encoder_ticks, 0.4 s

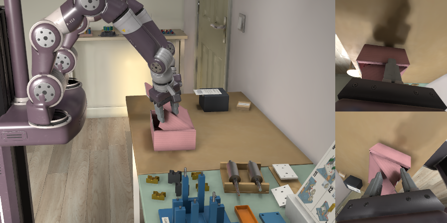R joints -2 6 34 100 37 36 -149, 439 -98 136, 15 36 -92, -83 -46 -31, 50. L joints 2 22 28 93 38 37 -123, 478 119 86, 10 -37 -92, 99 1 11, 0. Torso joints 605. Base. Camera 302 -1457 646, 9 93 -34, 100 -10 1
2029,2115,2433,3188,2471,2461,350,50,2068,2303,2365,3108,2480,2470,647,0,605,0,0,2048

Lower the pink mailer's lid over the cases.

1995,2170,2400,3175,2347,2479,493,50,2027,2319,2353,3118,2378,2407,766,0,606,0,0,2048
